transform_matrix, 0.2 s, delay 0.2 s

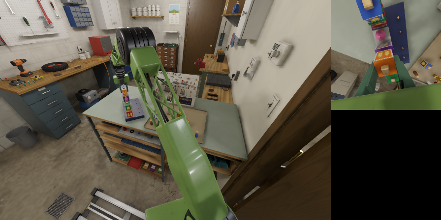R 959 286 204, 0 0 -100, 11 -99 0, 39. Base. Head -14 38. Camera 24 173 691, 77 -20 -61, -25 -97 0
matrix: 0.994 0.108 0.001 0.959 0.108 -0.994 -0.003 0.286 0.001 0.003 -1.000 0.204; gripper: 0.039
base: 0.000 0.000 0.000
head: -0.250 0.661

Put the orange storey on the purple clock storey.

matrix: 0.994 0.108 0.001 0.959 0.108 -0.994 -0.003 0.286 0.000 0.003 -1.000 0.199; gripper: 0.000
head: -0.252 0.660
